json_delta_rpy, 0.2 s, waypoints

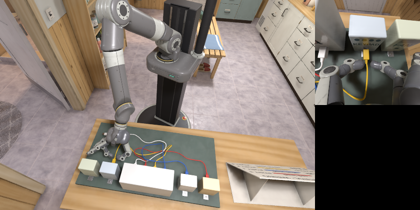R 667 32 55, 59 10 -80, 30 -95 10, 15, tips 0 -21 158, 30 123 159, 0 18 160, -30 121 159. Base. Camera 850 355 886, -56 -28 -78, -49 87 4

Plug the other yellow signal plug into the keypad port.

{"arm": {"grip": 0.03, "thumb": {"thumb_x": 0.0, "thumb_y": 4.9, "thumb_z": 0.0}, "index": {"index_x": 0.0, "index_y": 1.2, "index_z": -1.0}, "middle": {"middle_x": 0.0, "middle_y": -4.5, "middle_z": 0.0}, "ring": {"ring_x": 0.0, "ring_y": 3.4, "ring_z": -3.1}}}
